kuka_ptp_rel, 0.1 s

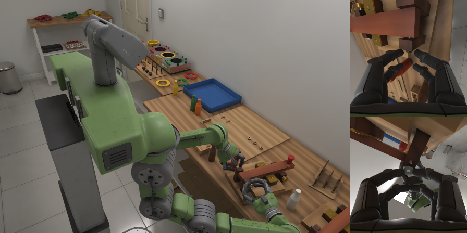R joints 38 3 47 39 142 -145 -151, 517 -241 120, 27 96 -9, -88 21 -42, 14, tips 19 -15 131, 18 15 131, -18 7 130, -18 -5 130. L joints -39 -7 71 49 19 -102 55, 550 -113 99, 50 -13 -86, -83 20 -51, 21, tips 18 18 147, 18 -18 146, -18 -19 146, -18 18 147. Torso joints 704. Base. Camera -140 -634 961, 44 67 -59, 85 -52 4

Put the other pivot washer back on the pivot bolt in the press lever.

R: GRIP(0.0)
L: PTP_REL {A1 -0.08, A2 0.08, A3 -0.12, A4 -0.08, A5 -0.10, A6 0.13, A7 0.03}
L: GRIP(20.7)
